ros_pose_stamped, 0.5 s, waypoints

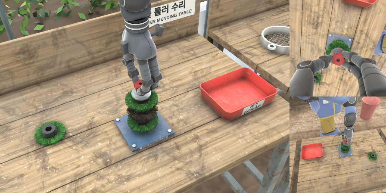R 767 -90 189, 0 0 -100, -99 11 0, 23, tips 0 -25 176, 15 20 177, -15 21 177. Base. Camera 245 348 746, 56 -49 -67, -68 -73 -4
pose: {position: {x: 0.7673, y: -0.0901, z: 0.1889}, orientation: {x: 0.666, y: -0.746, z: 0.002, w: 0.000}}
gripper: {position: 0.0228}
thumb: {thumb_x: 0.0000, thumb_y: -0.0245, thumb_z: 0.1765}
index: {index_x: 0.0152, index_y: 0.0200, index_z: 0.1775}
middle: {middle_x: -0.0152, middle_y: 0.0215, middle_z: 0.1771}
base: {forward: 0.0000, left: 0.0000, turn_left: 0.000}

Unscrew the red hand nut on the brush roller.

pose: {position: {x: 0.7665, y: -0.0852, z: 0.1894}, orientation: {x: 0.941, y: -0.339, z: 0.004, w: 0.000}}
gripper: {position: 0.0077}
thumb: {thumb_x: 0.0000, thumb_y: -0.0093, thumb_z: 0.1709}
index: {index_x: 0.0152, index_y: 0.0094, index_z: 0.1737}
middle: {middle_x: -0.0152, middle_y: 0.0120, middle_z: 0.1740}
base: {forward: -0.0001, left: 0.0000, turn_left: 0.000}
